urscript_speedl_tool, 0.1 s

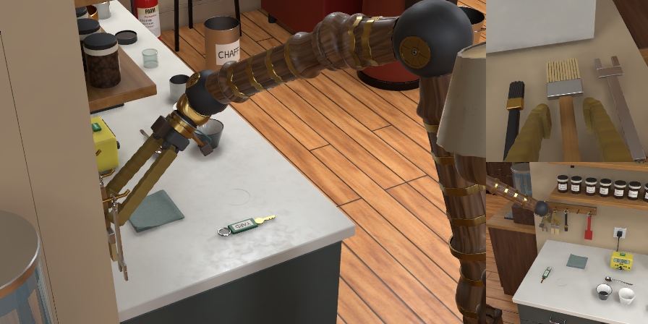R -297 1035 1389, -66 67 -35, 47 0 -88, 48. Camera 2160, -1 55 83, 100 2 0

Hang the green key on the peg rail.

speedl(in_tool([0.000, 0.000, 0.000, 0.00, 0.00, 0.00]), a=5)
rq_move(161)
